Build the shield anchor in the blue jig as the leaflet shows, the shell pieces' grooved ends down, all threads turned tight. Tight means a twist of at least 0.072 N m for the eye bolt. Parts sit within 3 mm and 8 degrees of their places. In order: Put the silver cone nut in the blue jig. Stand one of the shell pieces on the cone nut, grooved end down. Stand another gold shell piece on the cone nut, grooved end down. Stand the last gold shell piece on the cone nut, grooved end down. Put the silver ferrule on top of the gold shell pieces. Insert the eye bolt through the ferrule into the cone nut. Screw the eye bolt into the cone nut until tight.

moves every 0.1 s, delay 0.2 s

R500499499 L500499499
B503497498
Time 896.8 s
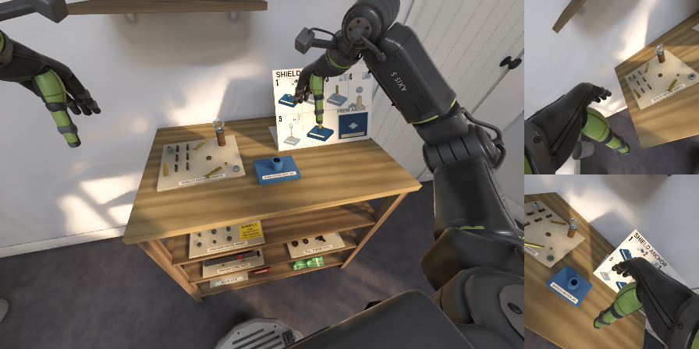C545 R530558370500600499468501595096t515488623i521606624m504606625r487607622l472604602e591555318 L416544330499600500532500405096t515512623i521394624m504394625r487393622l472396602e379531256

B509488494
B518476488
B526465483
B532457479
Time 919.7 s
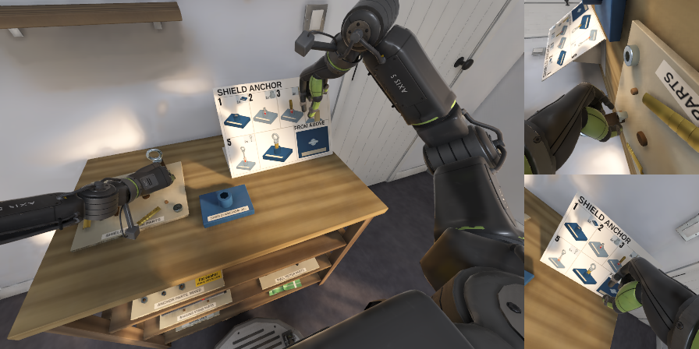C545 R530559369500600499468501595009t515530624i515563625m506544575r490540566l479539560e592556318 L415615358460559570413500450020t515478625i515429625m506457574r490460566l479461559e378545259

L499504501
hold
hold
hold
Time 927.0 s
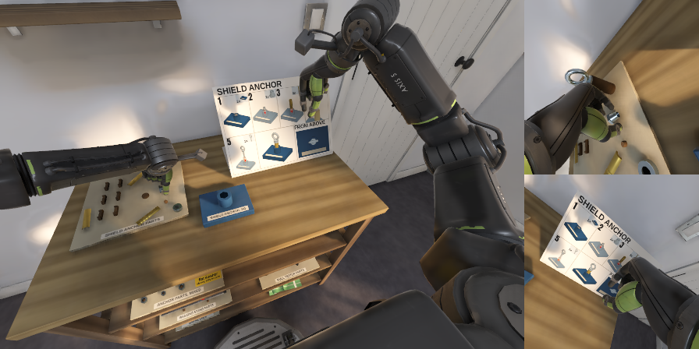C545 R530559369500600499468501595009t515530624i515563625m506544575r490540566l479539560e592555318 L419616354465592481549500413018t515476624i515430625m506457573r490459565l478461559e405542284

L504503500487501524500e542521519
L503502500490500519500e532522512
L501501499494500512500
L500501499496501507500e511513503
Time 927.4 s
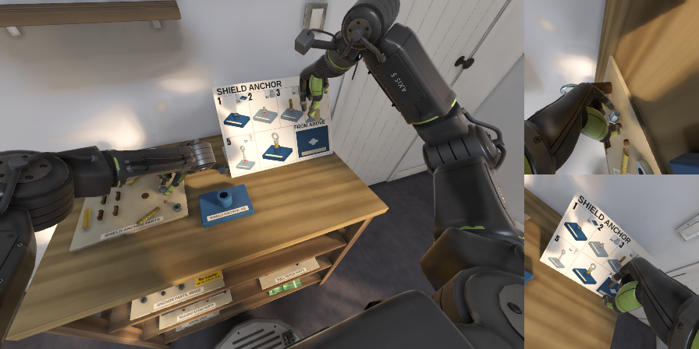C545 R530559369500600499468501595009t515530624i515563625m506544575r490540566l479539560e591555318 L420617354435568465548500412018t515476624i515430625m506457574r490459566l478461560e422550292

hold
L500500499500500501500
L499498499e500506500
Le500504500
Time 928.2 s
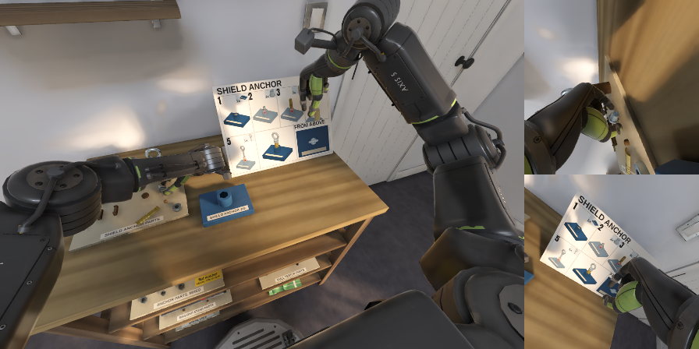C545 R530558369500600499468501595009t515530624i515563625m506544575r490540566l479539560e591555318 L420617355431561463548500412018t515476624i515430625m506457574r490459566l478461560e425554293

L498500499t500495500i500505500
L497500500
L498500500i500505500
Lt500496500i500505500
Lt500496500i501505500
Li501505500
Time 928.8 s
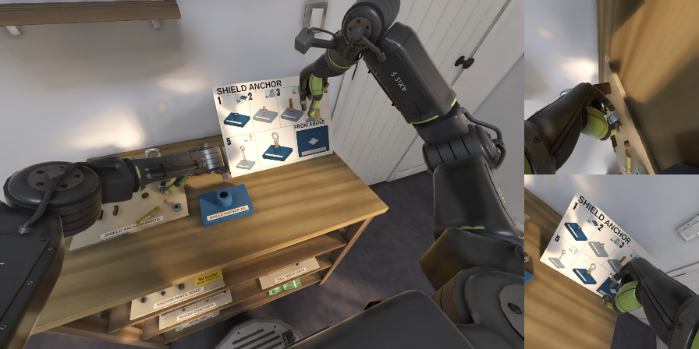C545 R530558369500600499468501595009t515530624i515563625m506544575r490540566l479539560e591555318 L419617355431561463548500412011t515472624i515435625m506457574r490459566l478461560e425554293

Lt500496500i501505500
Lt500496500i500505500
Lt500501500i500501500
Lt500496499i500505498m500500499l500500499
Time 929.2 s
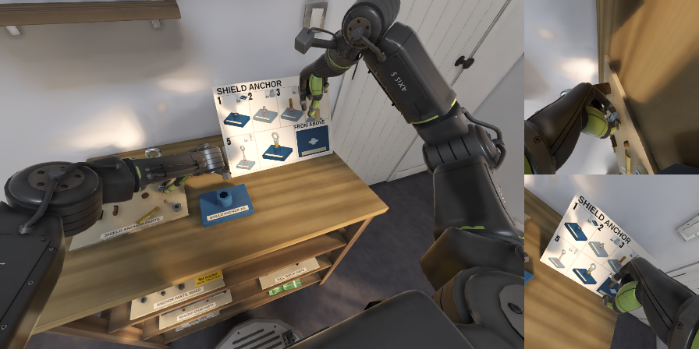C545 R530558369500600499468501595009t515530624i515563625m506544575r490540566l479539560e591555318 L419617355431561463547500412005t515468624i516440626m506457574r490459566l478461560e425554293

Lt500492497i501509496m500500497r500500497l501500497
Lt501490497
Lt501489497i501508498m500500497r500500497
Li501508498m500500497r500500497l501499497
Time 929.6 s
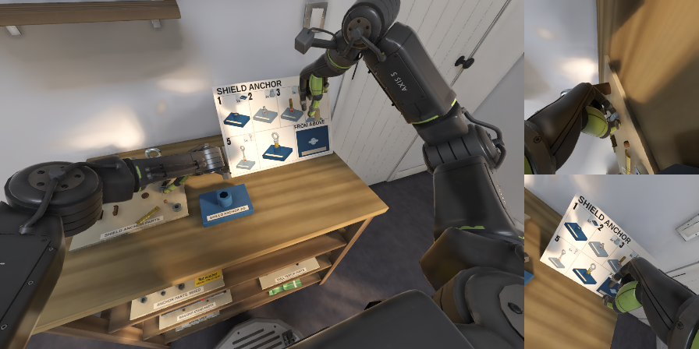C545 R530558369500600499468501595009t515530624i515563625m506544575r490540566l479539560e591555318 L419617355431561463547500412004t515468624i516442625m506457573r490459565l478461559e425554293

Lm500500497
L499498499i502509497m500500497r500500497
L499493499m500500497r500500497l500500498
L500485498500500498500
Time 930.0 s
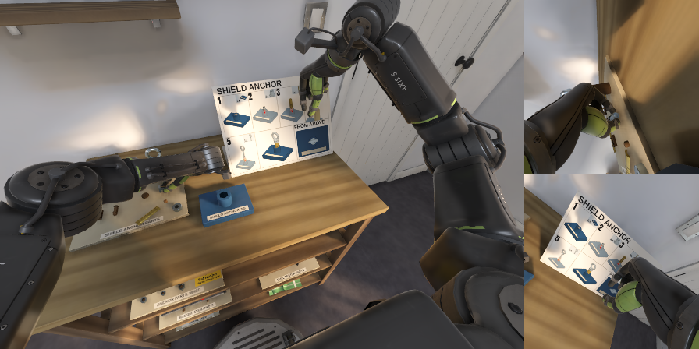C545 R530558369500600499468501595009t515530624i515563625m506544575r490540566l479539560e591555318 L419617355431561463547500412003t515467624i516441625m506456569r490459561l479460555e425554293

L505475492503500491500i501509497m500500497r500499497l500500498
L510467485506500482500
L517459478510501473500m500500497l500499498
R499498498 L524454474512502468500
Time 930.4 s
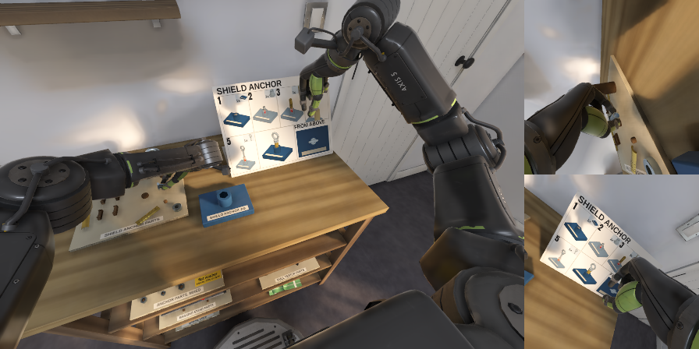C545 R530558369500600499468501595009t515530624i515563625m506544575r490540566l479539560e591555318 L420612354434566464547499412002t515467624i516441625m507456566r490459558l479460553e421550292

L530454473513502466500m500499498r499499499e455480470
L534458474513502465500e460489470
L539465475513502465500e465501472
L542472476513503464500e470511475
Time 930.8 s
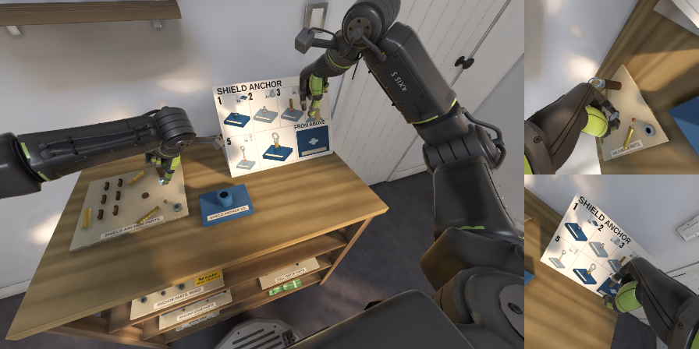C545 R530558369500600499468501595009t515530624i515563625m506544575r490540566l479539560e591555318 L432595345470593479543493410003t515467624i516441625m507456564r490458557l478459551e401539281

L546483479514503465500e475520479
L548495485515502465500e481530484
Re500501500 L543515494515502466500e485544486
L534530502515502468500
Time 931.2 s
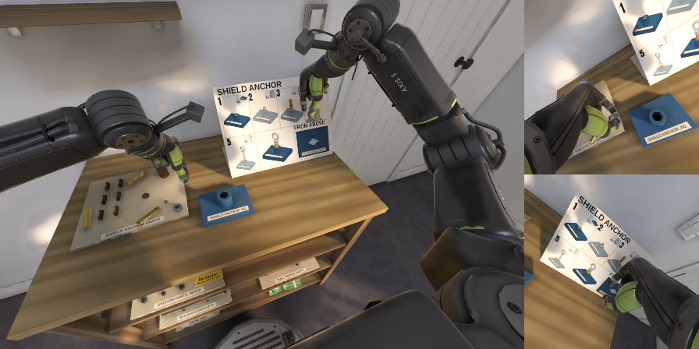C545 R530559370500600499468501595009t515530624i515563625m506544575r490540566l479539560e592555318 L452584336520598499535492407003t515467624i516441625m507455563r490458556l478459551e387543271

L520536506513501472500
L507532508510501477500
L501525506507501485500
L499515503505500491500
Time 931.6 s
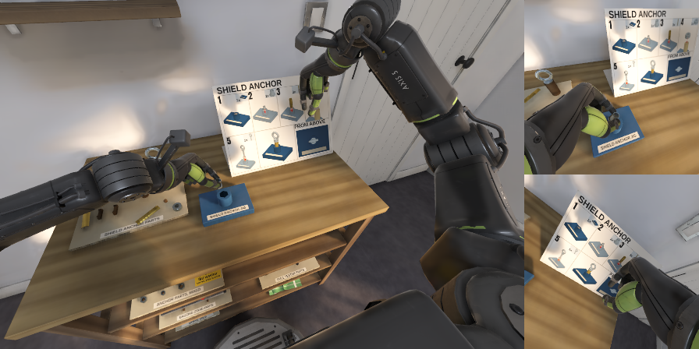C545 R530558370500600499468501595009t515530624i515563625m506544575r490540566l479539560e591555318 L469592337562577517529497404003t515467624i516441625m507455563r490458556l478459551e382563264

L499507501503500495500
L499503500
hold
hold
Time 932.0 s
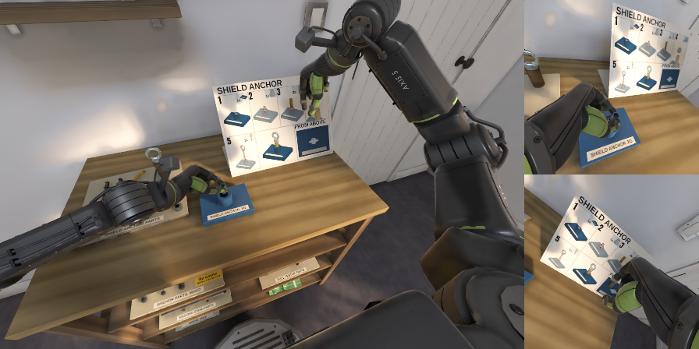C545 R530558370500600499468501595009t515530624i515563625m506544575r490540566l479539560e592555318 L470600339573565521528500404003t515467624i516441625m507455563r490458556l478459551e381574258

hold
hold
L500502498499497499500
L499505497499495498500
L499505496499495499500
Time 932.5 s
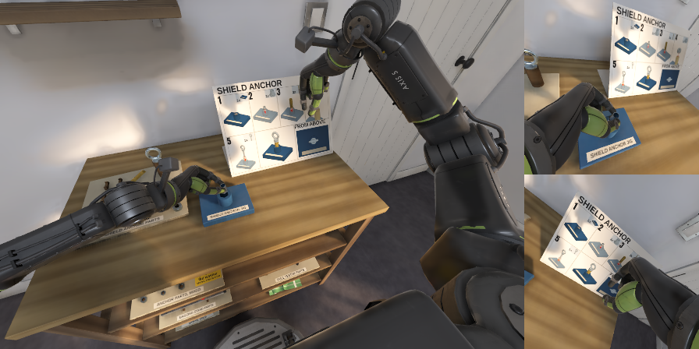C545 R530558370500600499468501595009t515530624i515563625m506544575r490540566l479539560e592555318 L470600339573564522528500404003t515467624i516441625m507455563r490458556l478459551e381575258

L499504497499496499500
hold
L499500499
hold
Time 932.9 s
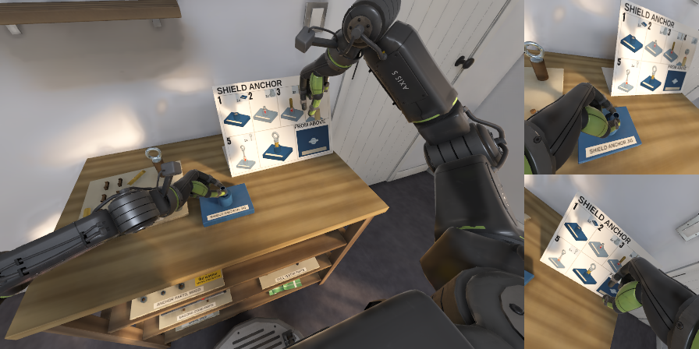C545 R530558370500600499468501595009t515530624i515563625m506544575r490540566l479539560e592555318 L469603338573563525535497406003t515467624i516441625m507455563r490458556l478459551e382578257

hold
hold
L500500498502500501500
L500500498503501501500
L500501498502501501500
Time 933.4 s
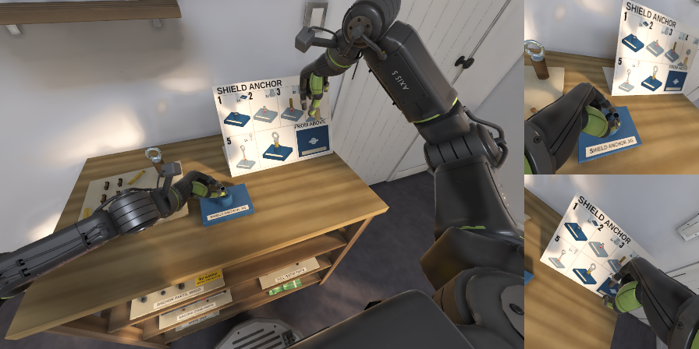C545 R530558370500600499468501595009t515530624i515563625m506544575r490540566l479539560e592555318 L469603338573563526535498406003t515467624i516441625m507455563r490458556l478459551e382578257

L499503498
L500504499501500500500
L500503499e501500499
L500501499
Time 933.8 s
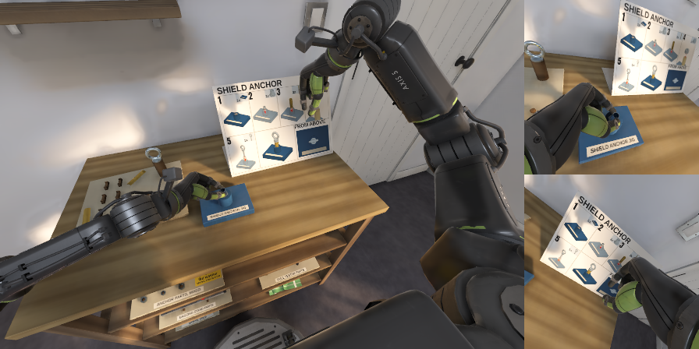C545 R530558370500600499468501595009t515530624i515563625m506544575r490540566l479539560e592555318 L469604338572564526534501406003t515467624i516441625m507455563r490458556l478459551e382579256

L499500499
hold
hold
hold
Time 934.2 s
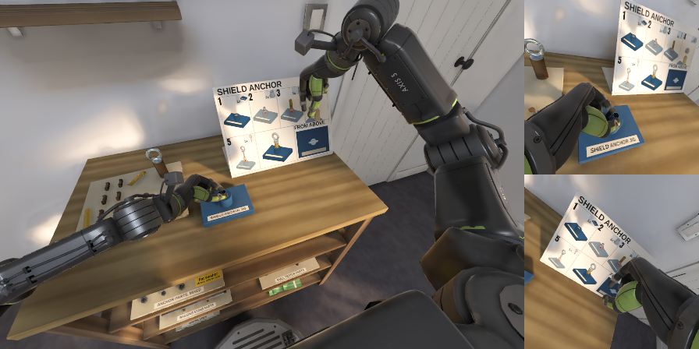C545 R530559370500600499468501595009t515530624i515563625m506544575r490540566l479539560e592555318 L469606338573563527534501406003t515467624i516441625m507455563r490458556l478459551e382580256

Lt501495499i500504499
L500498499t499500500i500501500
Lt500502500i500498500
Lt500504500i500496500
hold
L499497499t500502500i499496500m500500502r500501502l500501502
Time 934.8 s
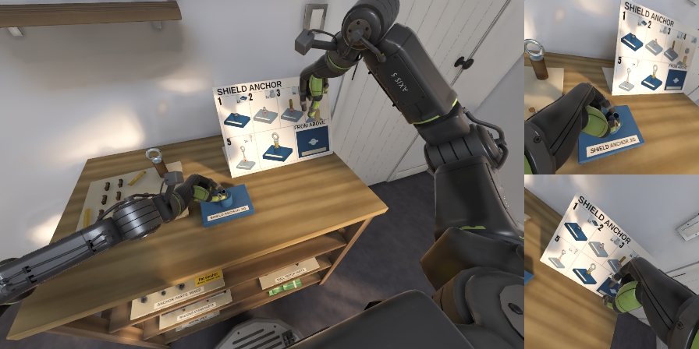C545 R530559370500600499468501595009t515530624i515563625m506544575r490540566l479539560e592555318 L469606338573563527534501406005t514468624i516440626m507455563r490458556l478459551e382580256

L498491498499500500500m500501505l500501503
L494484497498499502500m500501504r500501506
L477484495492495508500m500501507r500501504l501501505
L459487491486490514500m500500504
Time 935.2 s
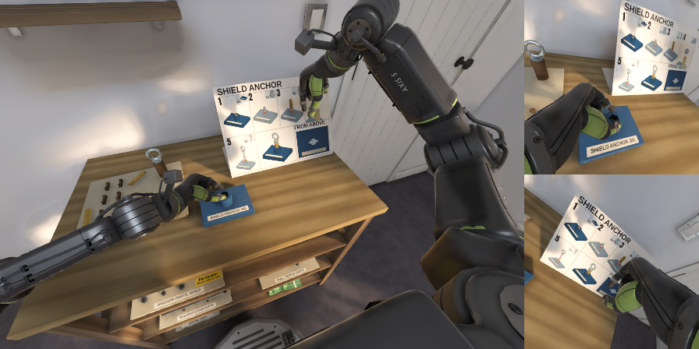C545 R530559370500600499468501595009t515530624i515563625m506544575r490540566l479539560e592555318 L469604338573564526534500406010t515471624i515436626m507456565r490459558l478460553e382579256

L448493488483488518500m500499504r500500502l501500504e488464496
L444499487483486520500m500500502r500500502l500500502e491466497
L443505488484485521500m499500502l500500502
L444508489485484521500m499500502r500500502
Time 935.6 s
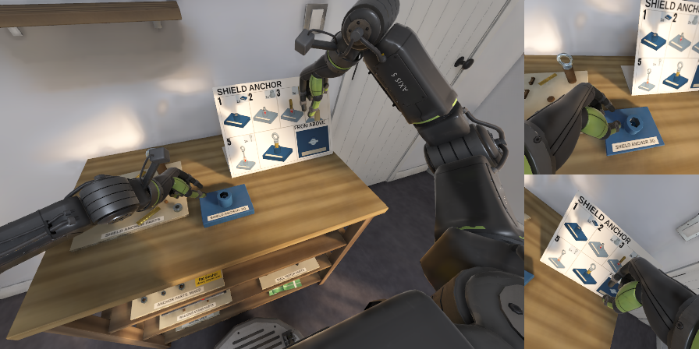C545 R530559370500600499468501595009t515530624i515563625m506544575r490540566l479539560e592555318 L453600335556580522546492412010t515471624i515435626m507456571r490460562l479461557e377566255

L448512490487484520500m500500502r500500502
L453516491489485519500m500500502
L463517493491487516500
L473517495494489513500e504498508
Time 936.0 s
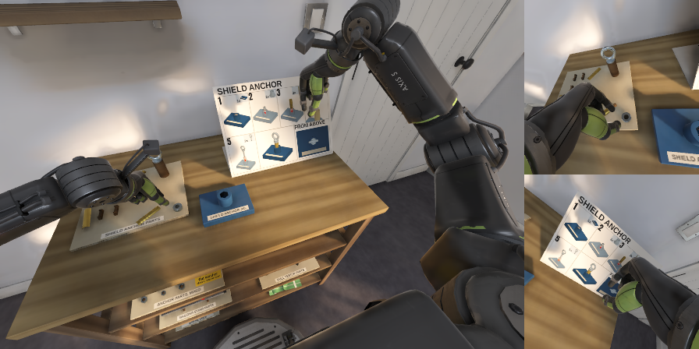C545 R530558370500600499468501595009t515530624i515563625m506544575r490540566l479539560e592555318 L428603330525596513568492427010t515471624i515435626m506457573r490460565l478461559e375558255

L484514496496493510500e504501507
L492509498498496506500e503503505
L497505499
L499502498500499501500
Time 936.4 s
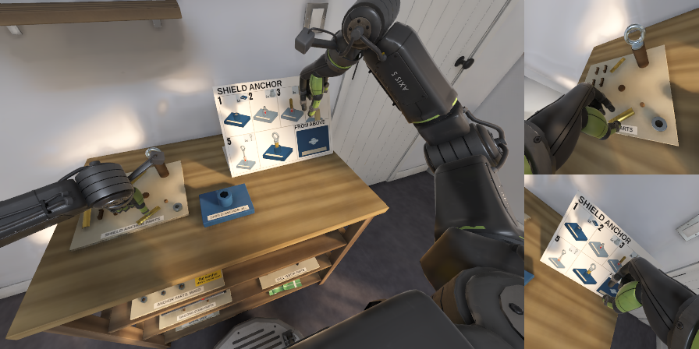C545 R530558370500600499468501595009t515530624i515563625m506544575r490540566l479539560e592555318 L415611328504600506580500440010t515471624i515435626m506457574r490460566l478461559e377558257

hold
hold
hold
Lt500504501i499494501
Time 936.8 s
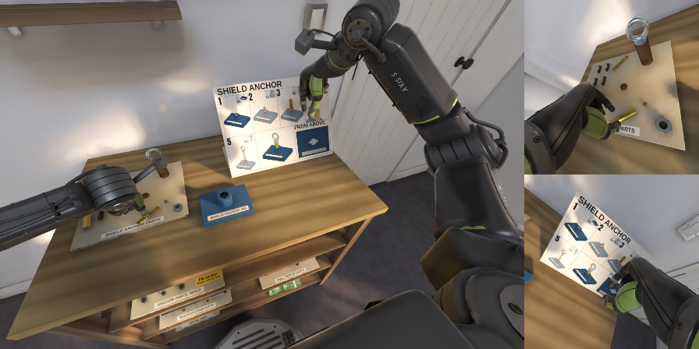C545 R530559370500600499468501595009t515530624i515563625m506544575r490540566l479539560e592555318 L414612328502600505581502441010t515471624i515435626m506457574r490460566l478461559e377559258

Lt500517502i499481502
Lt500530501i499468500
Lt501534498i500466497
Lt500527497i501477496
hold
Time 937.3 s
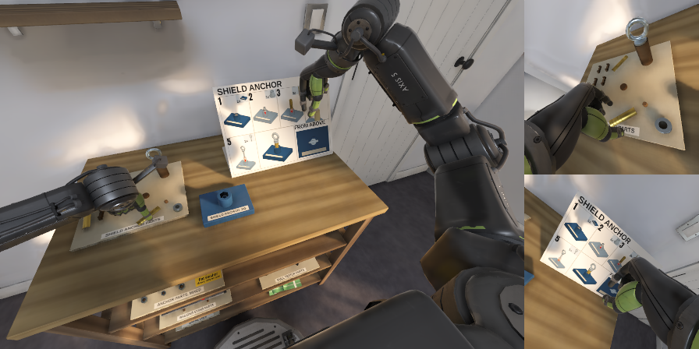C545 R530559370500600499468501595009t515530624i515563625m506544575r490540566l479539560e592555318 L414612328502600505581501441051t515497626i514405626m506457574r490460566l478461559e377559258

Lt500507499
hold
hold
hold
Lt500495502i500510502
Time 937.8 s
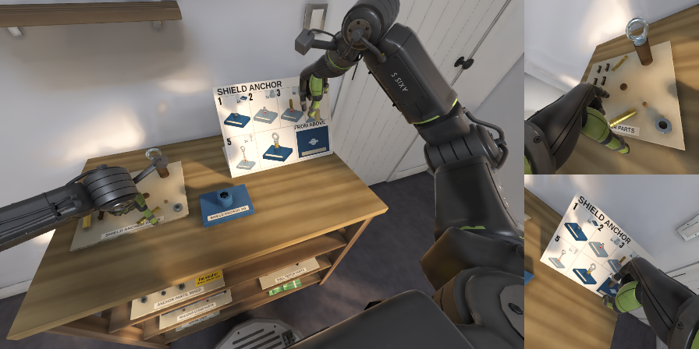C545 R530559370500600499468501595009t515530624i515563625m506544575r490540566l479539560e592555318 L414612328502600505581501441071t515512623i515395624m506457574r490460566l478461559e377559258

Lt500486502i500518498
Lt500488501i500516497
Lt500488500i500513489
Li501512485
Li501511487
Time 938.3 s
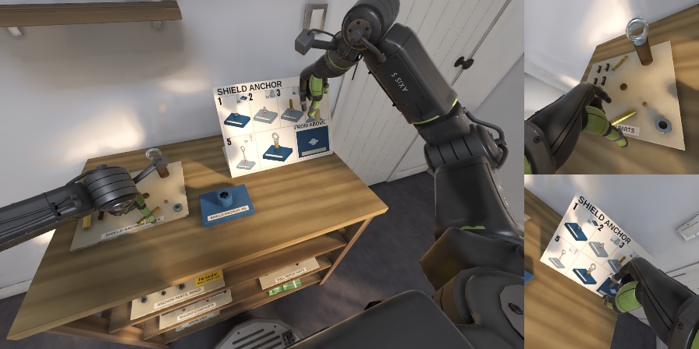C545 R530559370500600499468501595009t515530624i515563625m506544575r490540566l479539560e592555318 L414612328502600505581501441049t515500626i515414620m506457574r490460566l478461559e377559258

Lt500500497i502510493
Lt500495494i501509498
Lt501489486i501505500
Lt500489484i500504500
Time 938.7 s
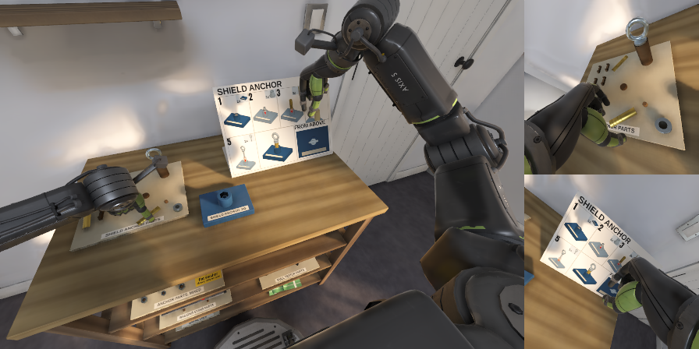C545 R530559370500600499468501595009t515530624i515563625m506544575r490540566l479539560e592555318 L414612328502600505581501441039t515496624i517426608m506457574r490460566l478461559e377559258

Lt500491487
Lt500492494
Lt501491498
Lt500500499i500502499m500500499
Lt501500500i500501500m500499500
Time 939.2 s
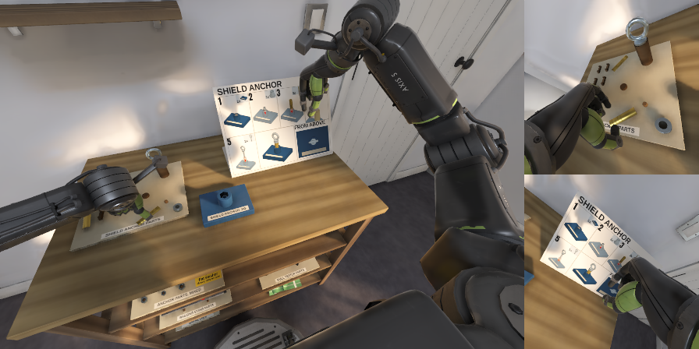C545 R530559370500600499468501595009t515530624i515563625m506544575r490540566l479539560e592555318 L414612328502600505581501441021t516480607i517432608m506457574r490460566l478461559e377559258

Lt500501500m500499500
Lt500497499i500503499m500500499r500500499l501500499
Lt501495500i500499500m500501500r500500501l501500500
Lt500498499i500501499r501500500
L500498499t501498500i500498500m500500501r500500501
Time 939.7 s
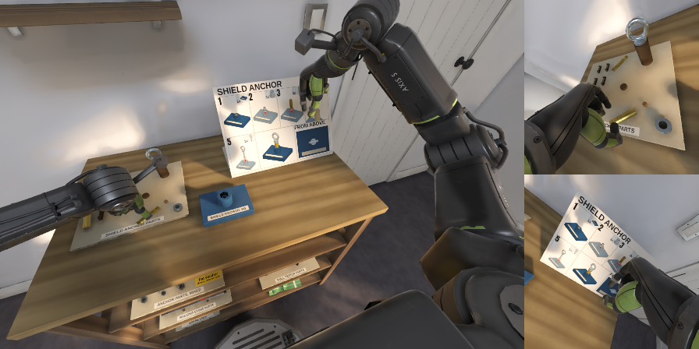C545 R530559370500600499468501595009t515530624i515563625m506544575r490540566l479539560e592555318 L414612328502600505581501441017t516477606i517434607m506456573r490460565l479461559e377559258

Lt500499500i500499500
hold
L500500499
L500502499
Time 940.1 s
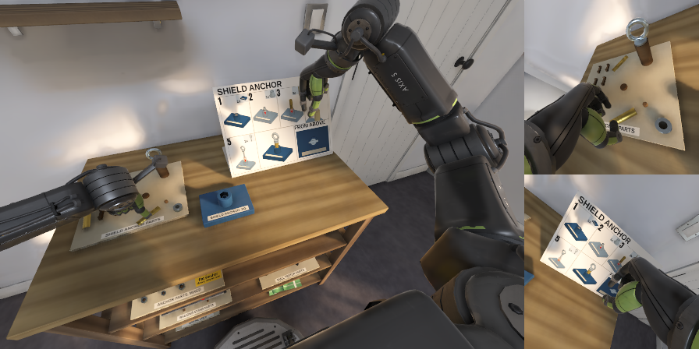C545 R530559370500600499468501595009t515530624i515563625m506544575r490540566l479539560e592555318 L414612328502600505581501441015t517474606i517432607m506457574r490460566l479461559e377559258

L500503499
L499502499
L499502499
L500502499
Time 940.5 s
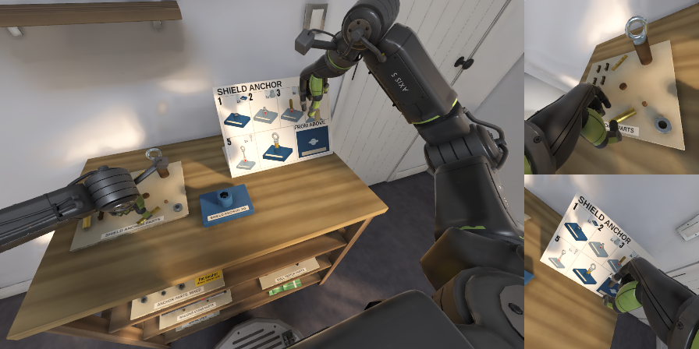C545 R530559370500600499468501595009t515530624i515563625m506544575r490540566l479539560e592555318 L414613328502600505581501441015t517474606i517432607m506456574r490460566l479461559e378559258

L500501499
L500501499
L500501499
L500501499
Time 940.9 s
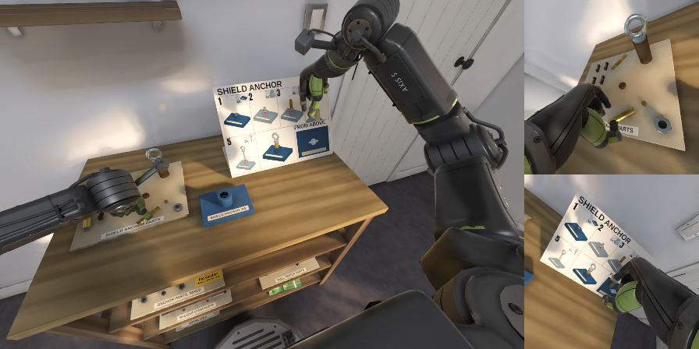C545 R530559370500600499468501595009t515530624i515563625m506544575r490540566l479539560e592555318 L414614328502600505581502441015t517474606i517432607m506456574r490460566l479461559e378560258

L500501499
hold
L500500499
hold
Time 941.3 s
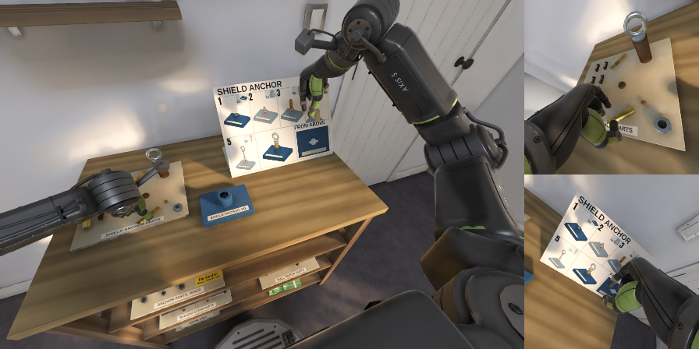C545 R530559370500600499468501595009t515530624i515563625m506544575r490540566l479539560e592555318 L414615328502600505581501441015t517474606i517432607m506456574r490460566l479461559e378560258

L500500499
hold
L499500499
hold
L500500499
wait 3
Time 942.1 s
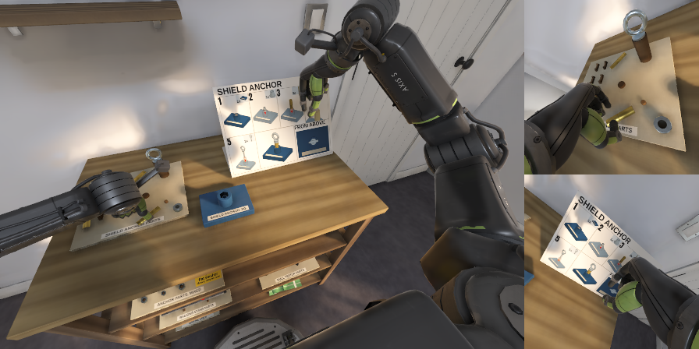C545 R530559370500600499468501595009t515530624i515563625m506544575r490540566l479539560e592555318 L414616328502600505581501441015t517474606i517432607m506456574r490460566l479461559e378561258

L500508499
L501516499
L501516499
L500511499
L500506499
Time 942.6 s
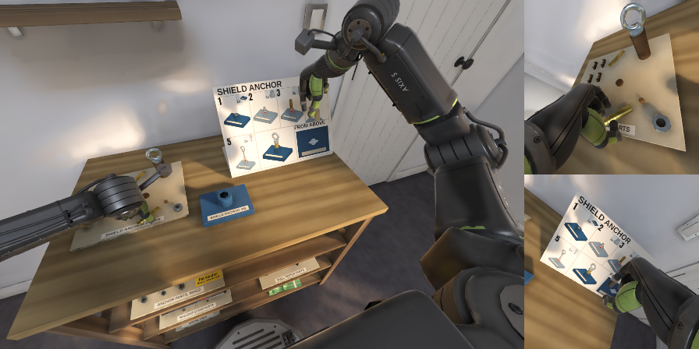C545 R530559370500600499468501595009t515530624i515563625m506544575r490540566l479539560e592555318 L414621328502600505581501441015t517474606i517432607m506456574r490460566l479461559e378563258

L500501499
hold
hold
R491497494499497503500 Lt501495500i501505500
